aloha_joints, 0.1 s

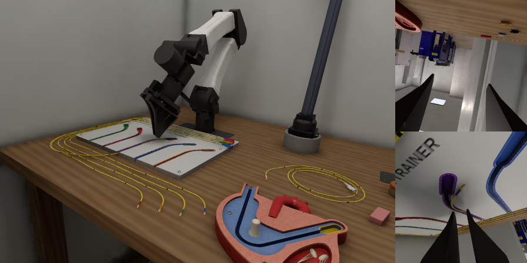R joints 2 -38 154 31 107 24, 263 -323 855, 53 -26 -81, 45 89 0, 17. L joints -6 -42 154 3 77 -6, 355 299 945, 90 -12 -41, 14 99 1, 75. Camera 782 154 1089, -79 -53 -31, -57 82 5
[-0.106, -0.734, 2.686, 0.050, 1.351, -0.108, 1.00, 0.042, -0.663, 2.682, 0.549, 1.860, 0.421, 0.22]

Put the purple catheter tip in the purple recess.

[-0.106, -0.734, 2.686, 0.050, 1.351, -0.108, 1.00, 0.157, -0.672, 2.685, 0.603, 1.998, 0.629, 0.22]
